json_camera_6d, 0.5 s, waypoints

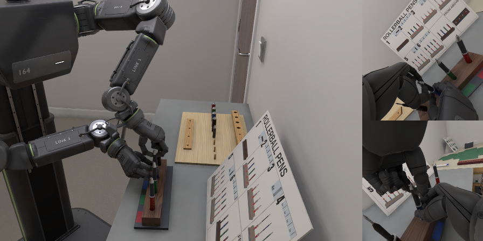R -77 147 889, 82 41 40, 19 46 -87, 7, tips 14 28 105, 19 47 106, 6 48 105, -8 36 47, -18 35 43. L -77 106 872, 4 87 49, -99 -4 16, 0, tips 17 -31 90, 15 -50 91, 6 -38 53, -9 -34 48, -18 -34 43. Base. Camera 616, 2 -89 -46
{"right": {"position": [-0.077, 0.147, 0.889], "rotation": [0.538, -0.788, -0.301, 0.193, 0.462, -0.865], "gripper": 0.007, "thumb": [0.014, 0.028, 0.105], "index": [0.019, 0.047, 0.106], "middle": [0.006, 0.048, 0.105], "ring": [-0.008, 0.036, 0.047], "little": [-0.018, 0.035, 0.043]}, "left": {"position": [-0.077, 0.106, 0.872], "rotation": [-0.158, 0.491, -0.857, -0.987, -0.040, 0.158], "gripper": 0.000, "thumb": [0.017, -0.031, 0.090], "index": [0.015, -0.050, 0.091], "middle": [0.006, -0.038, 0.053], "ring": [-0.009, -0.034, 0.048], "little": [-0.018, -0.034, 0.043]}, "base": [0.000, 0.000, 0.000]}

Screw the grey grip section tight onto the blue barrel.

{"right": {"position": [-0.077, 0.146, 0.889], "rotation": [0.537, -0.788, -0.300, 0.195, 0.462, -0.865], "gripper": 0.000, "thumb": [0.014, 0.047, 0.098], "index": [0.018, 0.037, 0.102], "middle": [0.005, 0.040, 0.101], "ring": [-0.009, 0.035, 0.047], "little": [-0.018, 0.035, 0.043]}, "left": {"position": [-0.076, 0.106, 0.872], "rotation": [-0.485, 0.443, -0.754, -0.874, -0.210, 0.438], "gripper": 0.000, "thumb": [0.017, -0.047, 0.080], "index": [0.018, -0.034, 0.081], "middle": [0.006, -0.038, 0.053], "ring": [-0.008, -0.035, 0.047], "little": [-0.018, -0.035, 0.043]}, "base": [0.000, 0.000, 0.000]}
